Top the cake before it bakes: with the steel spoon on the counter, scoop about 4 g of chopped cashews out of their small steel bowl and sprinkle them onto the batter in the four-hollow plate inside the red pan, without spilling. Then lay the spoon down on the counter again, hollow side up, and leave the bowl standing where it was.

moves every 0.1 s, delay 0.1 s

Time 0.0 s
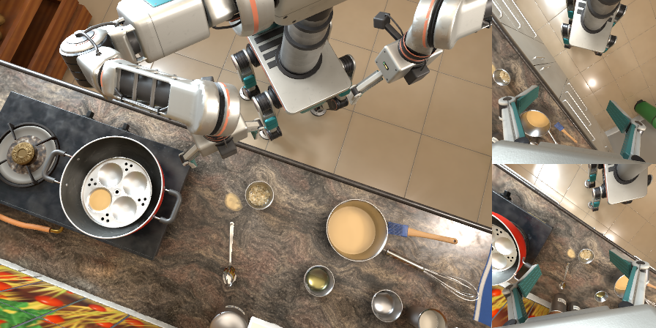C579 R484688297500600500591500542144e419657338 L578691335500600500591500542144e651637375

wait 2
R500500499499498500500
R499501498498496501500
R498502496497493501500
R497504494496490501500e497498505
R496505492494487502500e496499506
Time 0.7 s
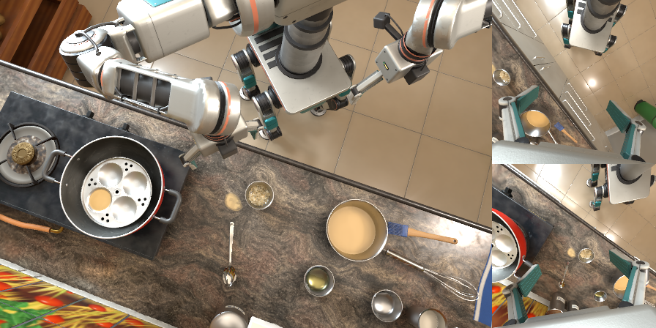C579 R484689296499600498589502546144e419657338 L578691335500600500591500542144e651637375

R495506491493483502500e495498508
R495506490492480503500e494499509
R496506489491478503500e493500510
R497507488490476504500e493501510
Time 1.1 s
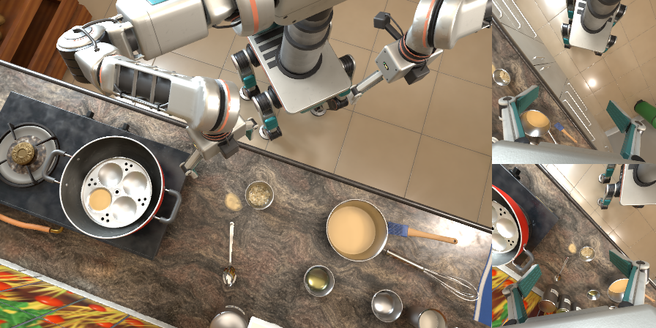C579 R482690293498599490578508562144e417657341 L578691335500600500591500542144e651637375

R498508487490473504500e493502510
R499508487489471505500e492503511
R501508488489470505500e492504511
R503509488489469506500e492504511
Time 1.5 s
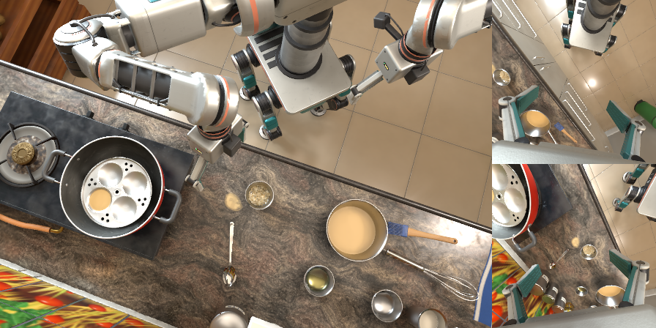C579 R482693289498597478555520581144e414658345 L578691335500600500591500542144e651637375

R506509489489468506500e492505511
R508509489489468506500e493506510
R511508491489468506500e492507510
R513508493489469506500e493507509
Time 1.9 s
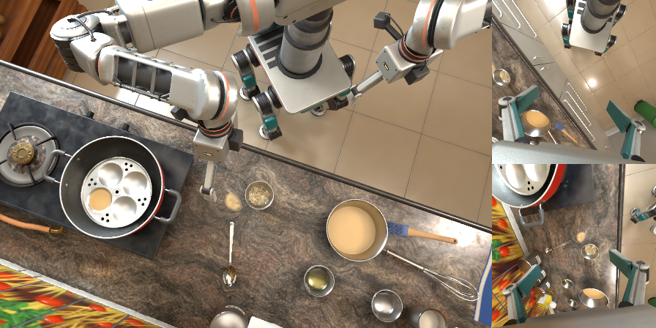C579 R483696285501594466520533592144e412659348 L578691335500600500591500542144e651637375

R515507494489470506500e494509507
R516506496490471505500e494509507
R516506497490473505500e495509506
R517505498491475504500e496508505
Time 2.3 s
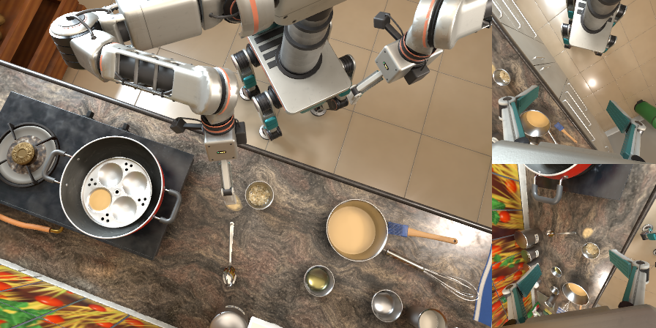C579 R488698283509590456486545588144e410662351 L578691335500600500591500542144e651637375

R517504499491477504500e496509504
R516503500493480503500e497507503
R514503501494483503500e498506502
R511502501495487502500e498505502
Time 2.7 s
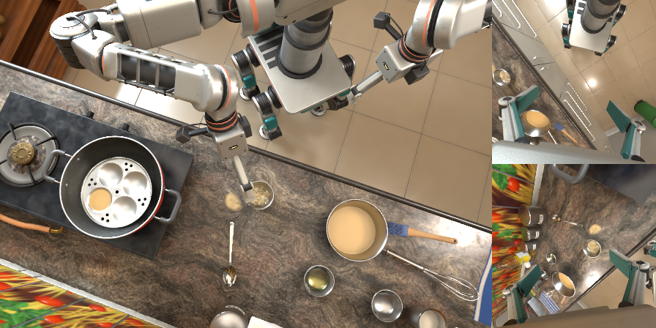C579 R494700283517586451462551577144e409664352 L578691335500600500591500542144e651637375

R509502502496490501500
R506500500497494501500
hold
R501500500
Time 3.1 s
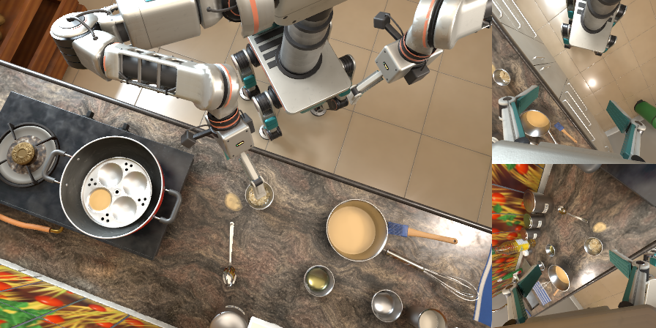C579 R496700283520584449452554570144e409665352 L578691335500600500591500542144e651637375

hold
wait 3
R500501499
R499502498500499500500
R499504496501498500500e499503500
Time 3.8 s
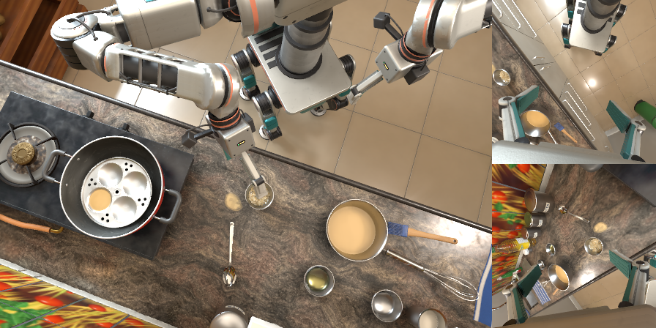C579 R496700283520584449452554569144e409665352 L578691335500600500591500542144e651637375

R498506493501498500500e500506498
R498508491501497500500e500512496
R497511489501497500500e500511497
R497513487502495500500e501514495
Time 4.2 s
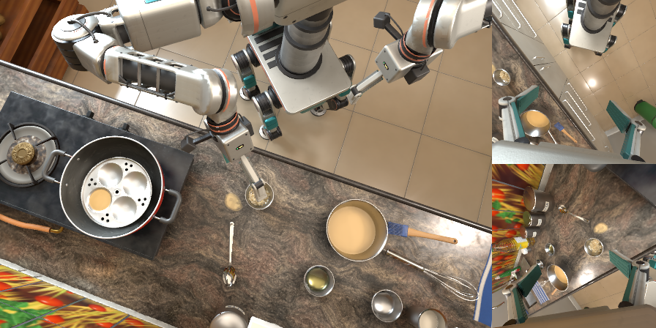C579 R496703281522584451450553569144e409668351 L578691335500600500591500542144e651637375

R497515486502495501500e502514493
R498518484502494501500e502515492
R499521483502493502500
R500523481502492502500
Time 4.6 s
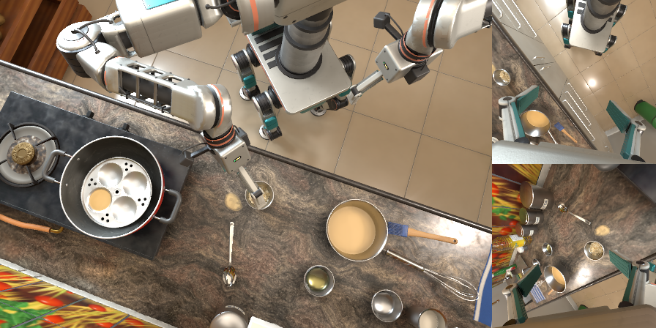C579 R495708276524586454446551567144e410672349 L578691335500600500591500542144e651637375

R501525481502490503500
R502528480501489504500
R503529480501489505500e509515485 Le500500501
R503530479501488505500e509513483
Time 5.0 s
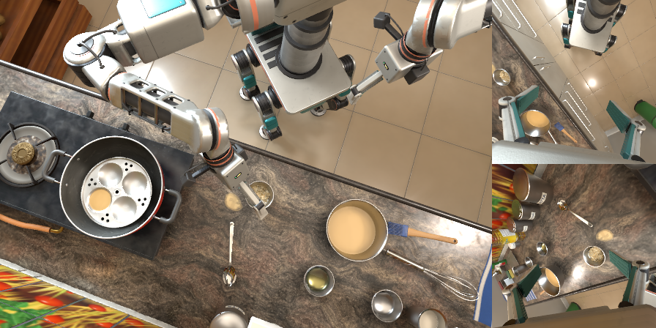C579 R495716270526587459436548561144e412677345 L578691335500600500591500542144e651636375

R504530479500487506500e511510482
R504531479500486507500e512507481
R504531479499486508500e513505481
R503530479499486509500e514503481
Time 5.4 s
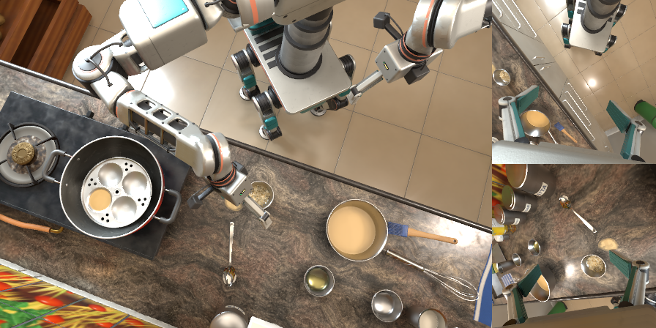C579 R496726263526590464425542551144e416680339 L578691335500600500591500542144e651637375

R501529480499486510500e514500481
R499528480499486511500e515497481
R497526480498486512500e515496482
R494523479498486512500e515493483
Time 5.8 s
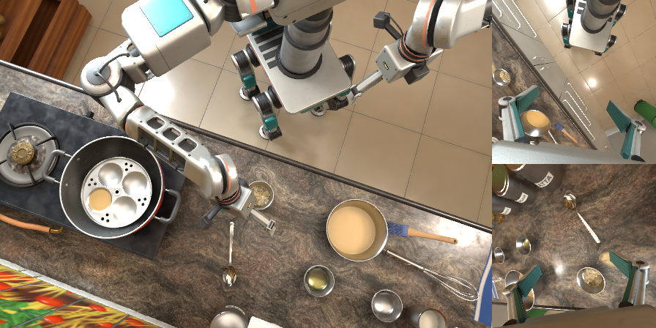C579 R497736256521592468413533537144e420680332 L578691335500600500591500542144e651637375

R492520480497487512500e513491485
R489516481497488512500e512490487
R487514481497489512500e512489488
R486510481498489512500e510489490
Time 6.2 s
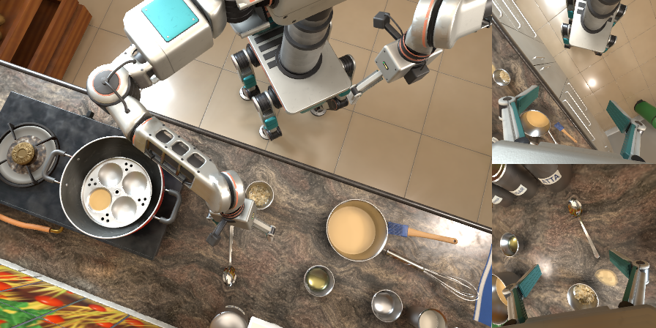C579 R494743249513594468405521522144e424677328 L578691335500600500591500542144e651637375

R484508483498491512500e510487491
R484506485498492511500e509488492
R486504485498493510500e507490494
R486503488498494508500e506491495
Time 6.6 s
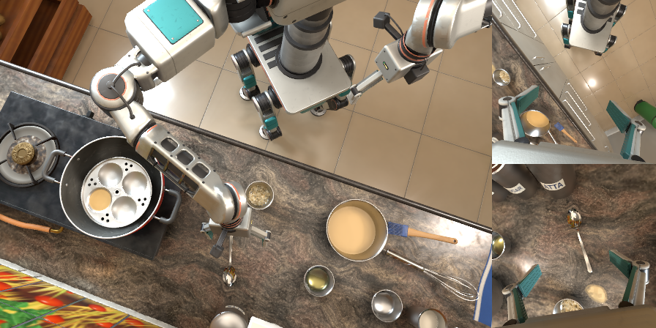C579 R489745244504594467401509511144e428673325 L578691335500600500591500542144e651636375

R488501490498495507500e504492497
R490500492499497505500
R494500495499498504500
R496500497
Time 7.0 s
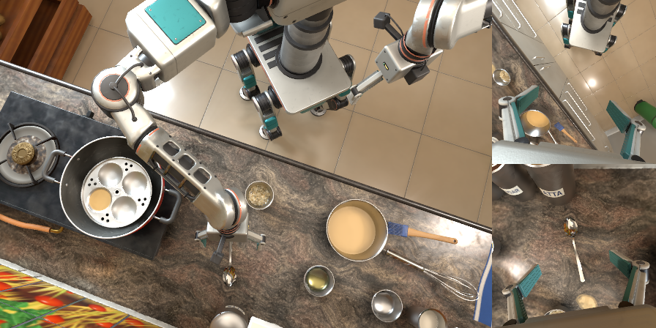C579 R485746240499594466400501506144e429671324 L578691335500600500591500542144e651636375

hold
hold
hold
R500502500500500500460
R500511500500500500460
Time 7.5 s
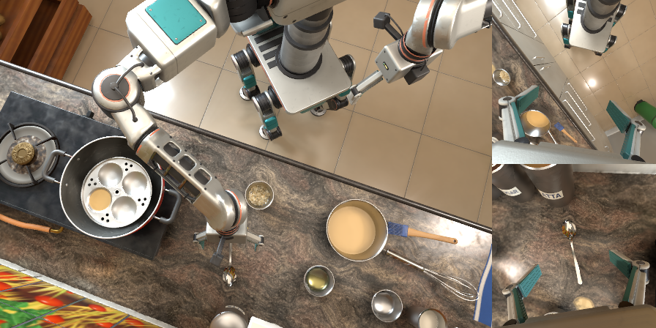C579 R484746240498594466400500505144e429671324 L578691335500600500591500542144e651636375

R500522499500500499460
R500528499500500499460
R500528499500500499460
R500523499500500500460
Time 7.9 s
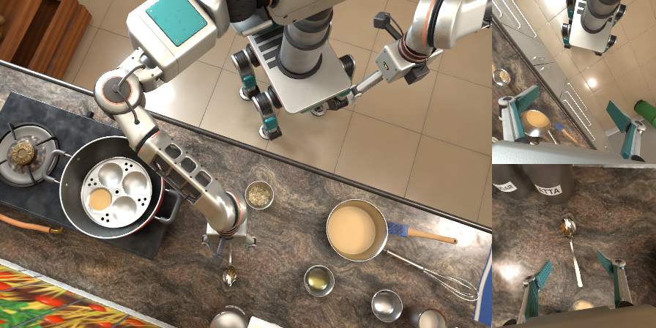C579 R484753240498594466400500505104e430673323 L578691335500600500591500542144e651637375

R500517500500500500460
R500510500500500500460
R500506500
R500502500500499500460
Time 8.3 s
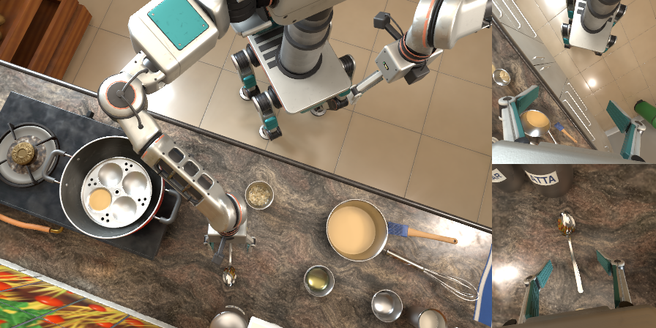C579 R484758240498594466400500505081e430675322 L578691335500600500591500542144e651636375

R500501500500500500467
R500502500500500500460
R500502500500500500466
hold
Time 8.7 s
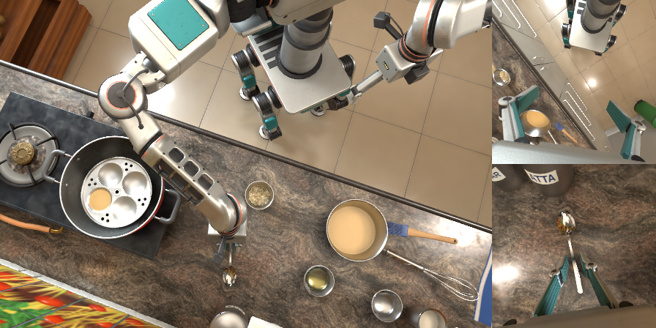C579 R484759240498594466400500505008e430675322 L578691335500600500591500542144e651637375

hold
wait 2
R502486501503501500500
R504472503508503499500
R509458507513505499500
